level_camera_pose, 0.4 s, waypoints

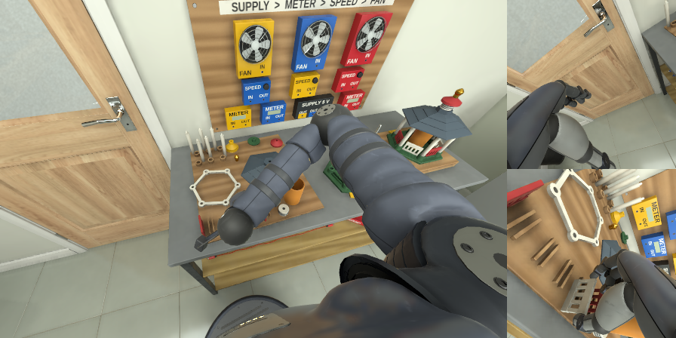R -11 549 284, 39 91 16, -37 0 93, 39, tips 15 8 125, 15 82 126, 6 43 74, -10 41 66, -21 39 59. L -462 291 121, 0 100 0, 41 0 -91, 96, tips 15 12 123, 21 -106 124, 4 -106 125, -13 -107 122, -28 -104 102. Base. Camera 602, 0 76 65, 100 0 0
R497637321539591516463500593039t500500500i500500500m500500500r500500500l500500500 L385573280500600500541500409096t500500500i500500500m500500500r500500500l500500500 B500500500

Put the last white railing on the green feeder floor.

R497635321539591516463500593023t500503500i500495500m500500497r500500497l500500498
